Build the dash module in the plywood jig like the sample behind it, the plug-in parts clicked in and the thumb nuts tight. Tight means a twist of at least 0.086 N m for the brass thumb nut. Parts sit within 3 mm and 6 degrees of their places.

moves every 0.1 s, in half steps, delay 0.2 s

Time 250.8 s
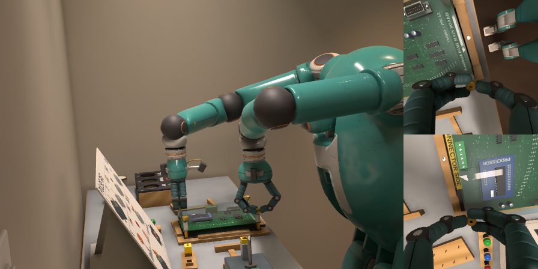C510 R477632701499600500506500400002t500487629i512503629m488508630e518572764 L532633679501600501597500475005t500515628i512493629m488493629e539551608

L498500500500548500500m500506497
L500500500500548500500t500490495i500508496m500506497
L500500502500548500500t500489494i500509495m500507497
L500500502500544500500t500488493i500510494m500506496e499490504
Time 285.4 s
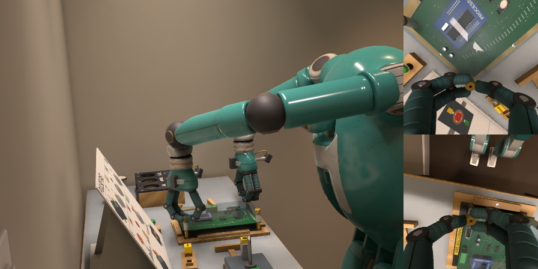C510 R525632709499600500539501408004t500486629i512507630m488507631e528586782 L483633670500600501580501439004t500514629i512492630m488493630e536556620

R500496500500484500500t500499500i500501500m500501500 L500496500500484500500t500501500i500499500m500499500
R500498500500468500500t500498500i500502500m500502500 L500496500500468500500t500502500i500498500m500498500
R500498500500434500500t500497500i500503500m500503500 L500498500500436500500t500503499i500497499m500497499
R502498500500400500500t500496499i500504499m500504499 L500498500500406500500t500504499i500496499m500496499
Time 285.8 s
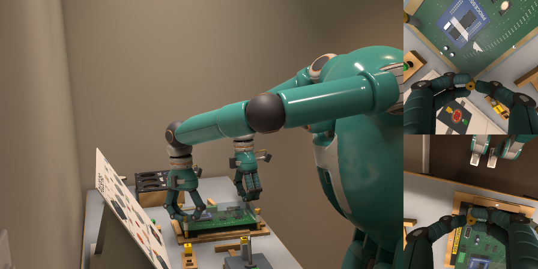C510 R525632709499600500550500413008t500484630i512509631m488509631e528585783 L483632670500600501587501450008t500516630i512491631m488491631e536556620

R502500500500386500500t500494499i500508499m500510499 L500500500500392500500t500506500i500492499m500491499
R500500500500384500500t500498500 L500502500500390500500t500503500i500493500m500493500e500492502
R500500500498384500500i500505500m500506500 L500502500500388500500t500500501i500495501
R500500500498382500500t500502500m500501500 L500498500500388500500t500498500m500498501
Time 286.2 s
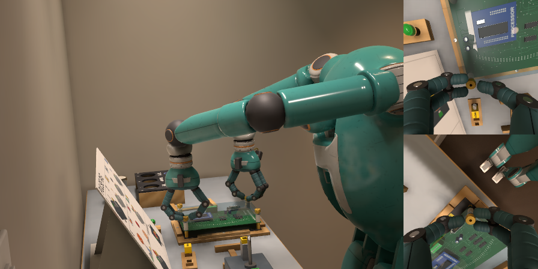C510 R526632709499600501596501474020t500480629i512516630m488516630e525580783 L483632670500600501598500522020t500521629i512484630m488485630e536555621

R500500500500382500500 L500500500500388500500
R498500500500382500500 L500500500500390500500t500499500
R500500500498384500500e490468501 L500500500500390500500
R500500500498384500500 L500498500500388500500
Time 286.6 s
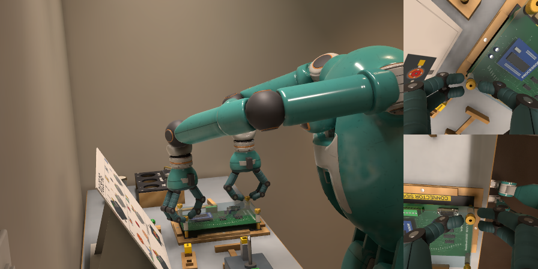C510 R525632709499600501582501557019t500481629i512518631m488518630e523574783 L483632670500600501551499586020t500519629i512482631m488483631e536555621

R500498500500382500500 L500498500500388500500
R500500500500382500500 L500500500500388500500
R500500500498384500500 L500502500500388500500
R500500502498384500500 L500500500500390500500
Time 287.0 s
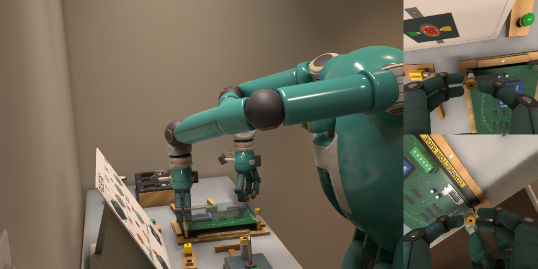C510 R526632709499600500521500598019t500481629i512518631m488518630e522568783 L483632670500600501481499598020t500519629i512482631m488483631e536554621

R500500500500382500500 L500500500500390500500
R500500500500382500500 L500500500500388500500
R500500500500382500500 L500500500498388500500e499490504
R500498500500382500500 L500500500498388500500
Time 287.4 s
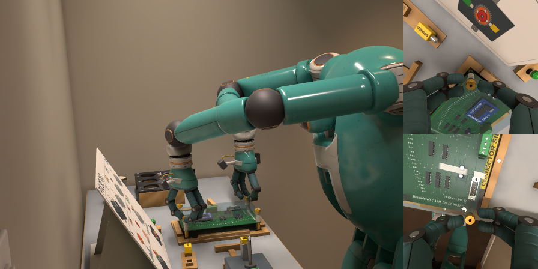C510 R525632709499600500431499573019t500481629i512518631m488518630e521564783 L483632670500600501410499544020t500519629i512482631m488483631e536554621

R500500500498384500500e496474497 L500500500500390500500
R498500500498384500500 L500500500500390500500
R500500500500382500500 L500498500500388500500
R500500500500382500500 L500500500500388500500
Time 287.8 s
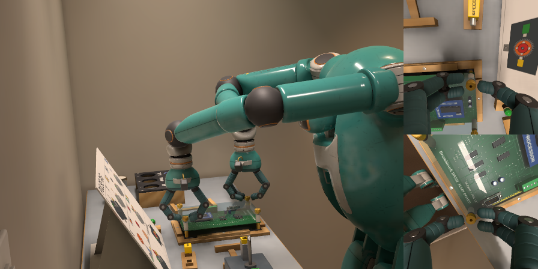C510 R525632709499600500400499506019t500481629i512518631m488518630e520559782 L483632670500600501403500475020t500519629i512482631m488483631e535552621

R500500500500384500500 L500500500500388500500
R500500500500384500500 L500500500500388500500
R500500500500382500500 L500500500500390500500
R500500500500390500500 L500500500500390500500
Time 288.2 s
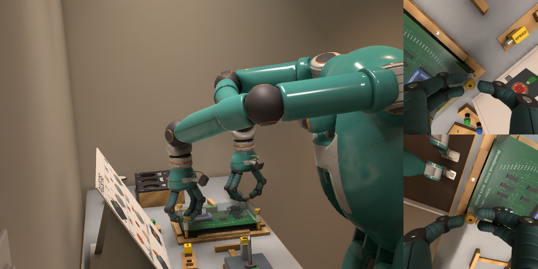C510 R525632709499600500439499421019t500481629i512518631m488518630e519556781 L483632670500600501462501407020t500519629i512482631m488483631e535551622

R500500500500430500500 L500500500500388500500
L500500500500396500500e499488504
L500500500500434500500
hold
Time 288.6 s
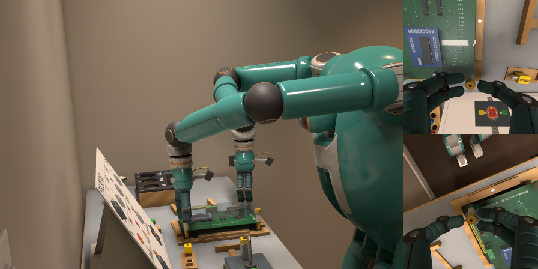C510 R525632709499600500487500401019t500481629i512518631m488518630e519554781 L483632670500600501532501405020t500519629i512482631m488483631e535550622

R500500500
L500500500500500500500
hold
hold
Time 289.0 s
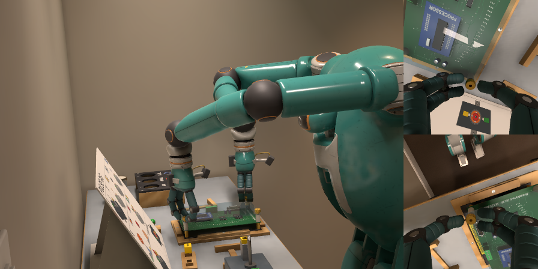C510 R525632709499600500487500401019t500481629i512518631m488518630e519554781 L483632670500600501550501413020t500519629i512482631m488483631e535549623

R500502500500502500500t500504500i500496500m500496500 L500502500500502500500t500496500i500504500m500504500
R500502500500504500500t500505500i500495500m500495500 L500502500500504500500t500495500i500505500m500505500
R500502500500504500500i500495500 L500502500500506500500i500505500m500505500
R500500500500504500500t500501500i500495500m500495500 L500500500500506500500t500496500i500505500m500505500
R500500500500506500500t500498500i500495500m500495500 L500500502500506500500t500502500i500505500m500505500
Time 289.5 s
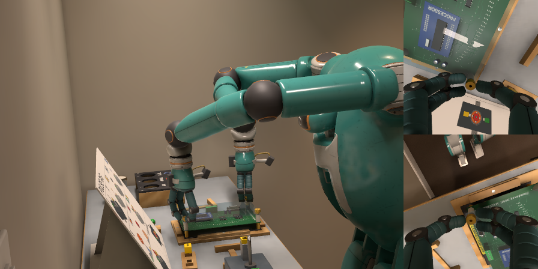C510 R525632709499600500485500401012t500485629i512514631m488514630e519555781 L483632670500600501548501412012t500515630i512486631m488487631e535550623

R500500500500510500500i500495500m500495500 L500500502500508500500i500505500m500505500
R500502500500526500500i500495500m500495500 L500502500500526500500i500505500m500505500
R500502500500546500500i500500499m500495500e500502500 L500502500500548500500i500505500m500500499
R500502500500576500500t500502499i500499499m500499499 L500502498500578500500t500497499i500501499m500501499
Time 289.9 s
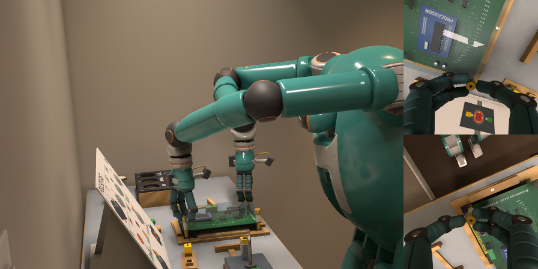C510 R525632709499600500475500403009t500483629i512509631m488509631e519555781 L483632671500600501538501408009t500517630i512491631m488491631e535550623

R500500502500602500500t500505498i500497498m500498498 L500500498500602500500t500495498i500502498m500502498
R500500502500612500500t500508497i500495498m500496497 L500500498500614500500t500493497i500503497m500504498
R500500500500614500500t500507497m500495497 L500500500500618500500t500494497i500505497m500505498
R500500500500614500500t500507497i500494497m500494497 L500500500500618500500t500494497i500506497m500505498
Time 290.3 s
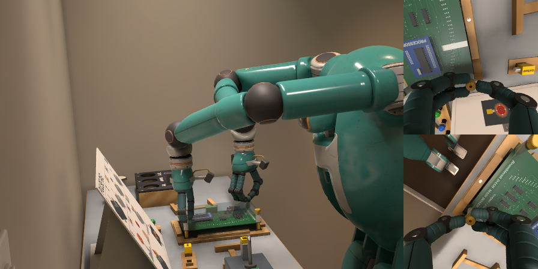C510 R525632709499600500414499449005t500486629i512508630m488508630e519558782 L483633671500600501461501408006t500515629i512491631m488492630e535551622

R500500500500616500500 L500500500500618500500i500506497
R500500500500616500500t500507497 L500500500500618500500t500493497i500506497m500506498
R500500500500614500500m500495498e502512502 L500500500500618500500i500506497
R500500500500614500500 L500500500500618500500
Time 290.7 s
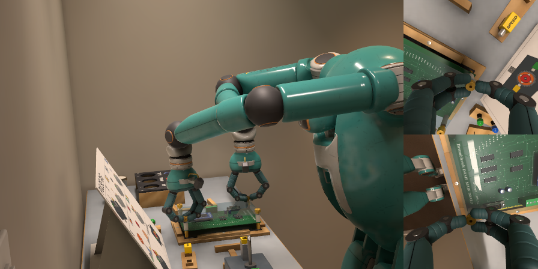C510 R526632709499600500402499521004t500486629i512507630m488507630e520562782 L483633671500600501408501460005t500514629i512493630m488493630e535553622

R500500500500614500500 L500500500500616500500
R500500500500614500500 L500500500500616500500
R500500502500616500500 L500500500500618500500
R500500502502616500500 L500500500500618500500
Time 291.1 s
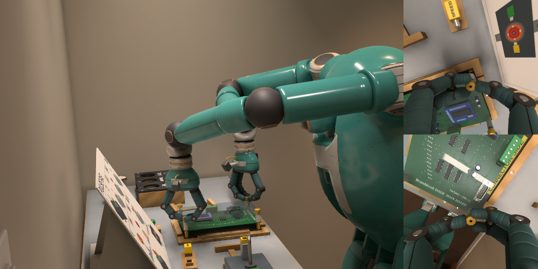C510 R526632709499600500450500587004t500486629i512507630m488507630e521566783 L483633671500600501410500543004t500514629i512493630m488493630e535554621

R500500500502614498500 L500500500500618500500
R500500500500614500500 L500500500502618500500
R500500502500616500500 L500500500502618500500
R500500502500616500500 L500500500500618500500
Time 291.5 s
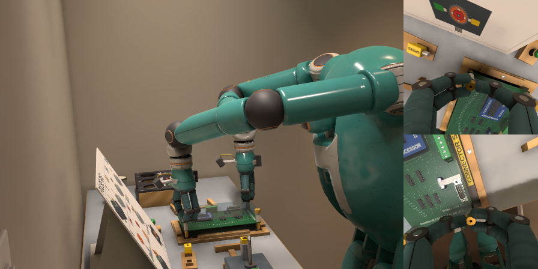C510 R525632709499600500532500595004t500486629i512507630m488507630e522571783 L483633671500600501475499597004t500514629i512493630m488493630e536555621

R500500502500614500500 L500500500500618500500
R500500500500614500500 L500500500500616500500
R500500500502614500500e506520499 L500500500500616500500
R500500502502614500500 L500500500500618500500
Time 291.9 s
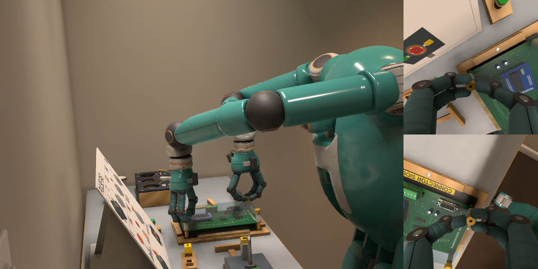C510 R525632709499600500596501529004t500486629i512507630m488507630e524576784 L483633671500600501566499575004t500514629i512493630m488494630e536555621

R500500500500614500500 L500500500500618500500
R502500500500616500500 L500500500500618500500
R502500500500616500500 L500500500500618500500
R500500500500614500500 L500500500500618500500
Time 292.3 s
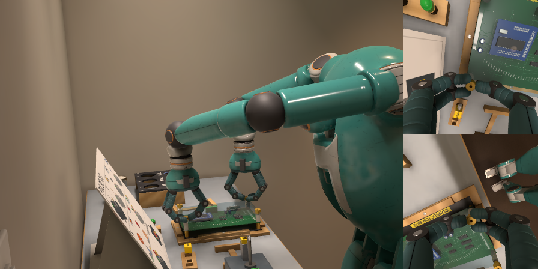C510 R525632709499600500585501447004t500486629i512507630m488507630e526582783 L483633671500600501600500498004t500514629i512493630m488494630e536556621

R500500500500606500500 L500500500500610500500
R500500500500568500500 L500500500500570498500
R500500500500526500500t500506496i500496499m500496498
Rt500505497i500497499m500497498 L500500500500504500500i500505498m500504497
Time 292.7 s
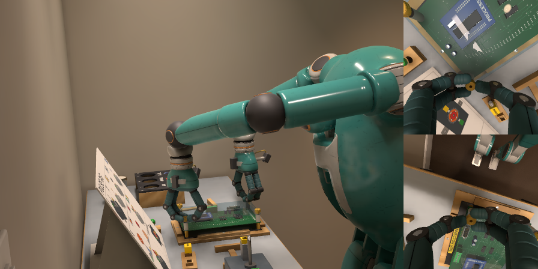C510 R525632709499600500539500408004t500486629i512507630m488507630e529587783 L483633670500600501580500440004t500514629i512493630m488494630e536556621

Lt500495497i500504499m500503498
Ri500496498
Rt500504498i500497499m500497499 Lt500496498i500503499m500503499
R500498500500498500500t500501500i500499500m500499500 L500498500500498500500t500499499i500501499m500501499
R500496500500494500500t500499500i500501500m500501500 L500496500500494500500t500501500i500499500m500499500
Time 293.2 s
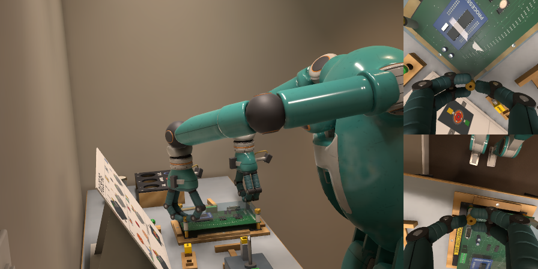C510 R525632709499600500539500408004t500486629i512508631m488508631e529587783 L483633670500600501579501439005t500514629i512492631m488493630e536556621

R500496500500482500500t500498500i500502500m500502500 L500496500500484500500t500502500i500498500m500498500
R500498500500468500500t500497499i500503499m500503499 L500498500500468500500t500503500i500497500m500497500
R500498500500434500500t500496499i500504499m500504499 L500498500500432500500t500504499i500496499m500496499
R500500500500402500500t500495499i500509499m500509499 L500498500500400500500t500506500i500491499m500490499
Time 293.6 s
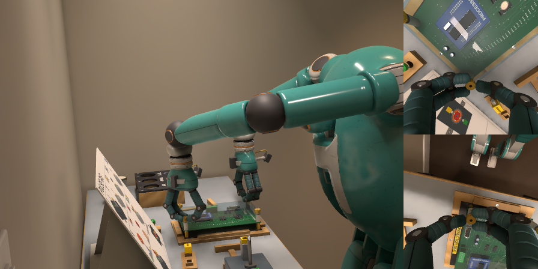C510 R525632709499600500551500414009t500484630i512510631m488510631e528586783 L483632670500600501586500450009t500517630i512490631m488491631e536556620

R500500500500386500500t500497500i500507500 L500500500500386500500t500502500m500492500
R500500500500384500500t500500501m500505500 L500502500500382500500t500499500i500495500m500495500e500492502
R500500500500384500500 L500502502500382500500t500498500
R502500500498384500500 L500500500500382500500
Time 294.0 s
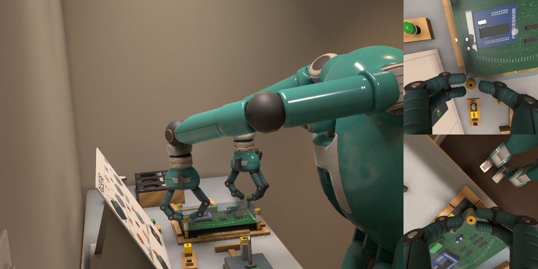C510 R525632709499600500593501464020t500480629i512517630m488517630e526580783 L483632670500600501599500516021t500521630i512483630m488483630e536555621

R502500500498382500500t500501500 L500500500500380500500
R498498500500382500500e488466500 L500498500500380500500
R498500500500382500500 L500498500500382500500
R500500500500384500500 L500500500500382500500
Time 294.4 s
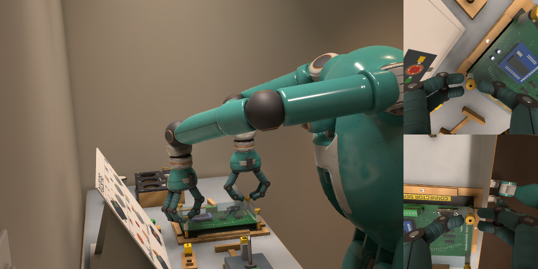C510 R525632709499600500582501557020t500481630i512518631m488518630e524574783 L483632671500600501541499591020t500519629i512482631m488483630e536555621

R502500500500384500500 L500500500500382500500
R500500500500384500500 L500500500500382500500
R500500500498382500500 L500500500498382500500
R500500500498382500500 L500500500498380500500
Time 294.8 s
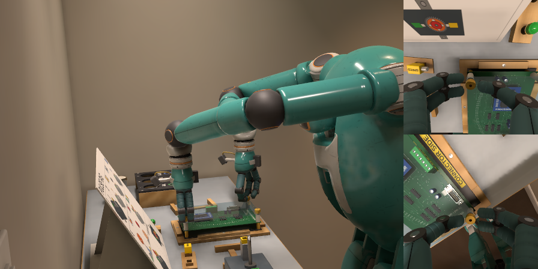C510 R525632709498600500511500599019t500481630i512518631m488518630e522569783 L483632671500600502457499590020t500519629i512482631m488483630e536554621

R500500500500384500500 L500500500500380500500
R500500500500384500500 L500500500500382500500
R498498500500382500500e494474497 L500500500500382500500e497490504
R500500500500382500500 L500500500500382500500
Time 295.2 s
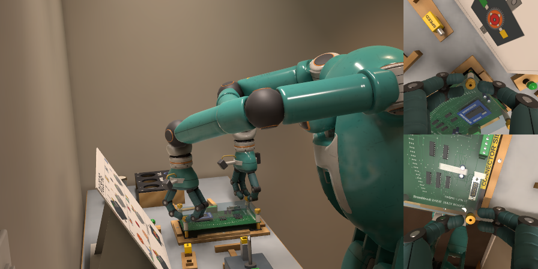C510 R526632709499600500431499573019t500481630i512518631m488518630e521565783 L483632671500600501403500525020t500519629i512482631m488483630e536554621

R500500500500384500500 L500500500500382500500
R500500500500384500500 L500500500500382500500
R500500500500382500500 L500500500500380500500
R500500500500382500500 L500500500500380500500
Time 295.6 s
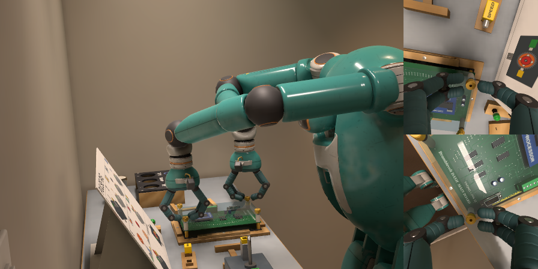C510 R526632709499600500400499495019t500481630i512518631m488518630e520560782 L483632671500600501418501442020t500519629i512482631m488483630e535552622

R500500500500384500500 L500500500500382500500
R500500500500384498500e497476495 L500500500500382500500
R500500502500382498500 L500500500500382500500
R498498500498390500500 L500498500500390500500
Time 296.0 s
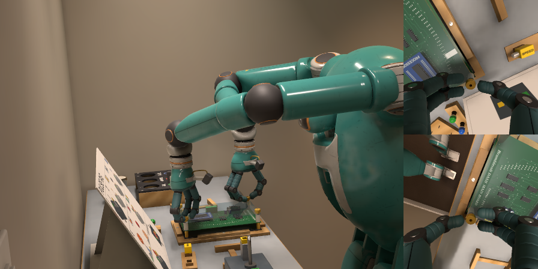C510 R526632709499600500431499428019t500481630i512518631m488518630e519556781 L483632671500600501482501402020t500519629i512482631m488483630e535551622

R500500500500430500500 L500500500500430500500
R500500500500474500500 L500500500500474500500
L500500500
hold
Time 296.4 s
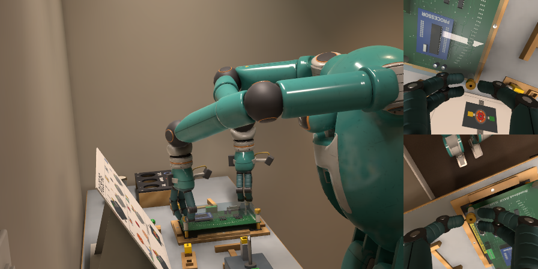C510 R525632709499600500487500401019t500481630i512518631m488518630e519554781 L483632671500600501544501410020t500519629i512482631m488483630e535550622

Rt500504500i500496500m500496500 L500500500500500500500t500495500i500504500m500504500
R500502498500502500500t500505500i500495500 L500500500500502500500i500505500m500505500
R502502498500504500500m500495500 L500502500500504500500t500495500i500505500
R502502498500506500500t500499500i500495500m500495500 L500502500500506500500t500501500i500505500m500505500
